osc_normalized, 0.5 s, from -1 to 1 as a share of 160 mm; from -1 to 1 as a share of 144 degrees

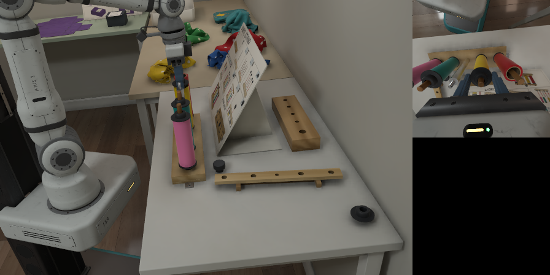R 325 262 194, 1 0 -100, -35 94 0, 48. Camera 734 -673 623, -30 80 -53, 95 29 -9

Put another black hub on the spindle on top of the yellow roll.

[0.001, 0.001, -0.026, -0.003, 0.000, 0.000, -0.10]
